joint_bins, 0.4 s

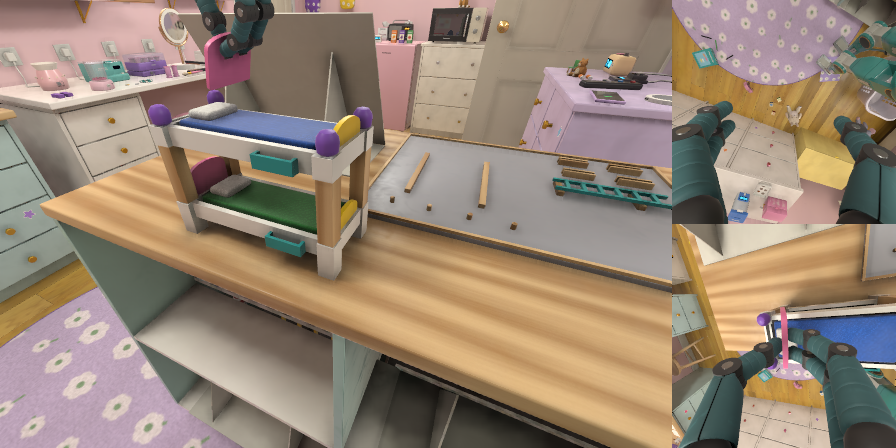R joints 90 70 -70 99 -94 81 36, 536 -261 1039, 29 -1 -96, -93 -25 -28, 1, tips 0 -8 145, 12 10 146, -12 9 147. L joints 57 111 -33 123 -64 93 -104, 301 389 1097, 0 0 -100, -76 -65 0, 112, tips 0 66 145, 12 -64 147, -12 -64 147. Torso joints 485. Base. Head -46 35. Camera 170 -63 1059, 57 -59 -57, -72 -70 0

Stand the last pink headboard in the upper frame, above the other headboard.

128 103 121 110 118 115 114 0 128 128 128 128 128 128 128 128 128 128 128 128 128 128 128 128 228 128 128 128 128 128 128 128 128 128 128 128 128 128 128 128
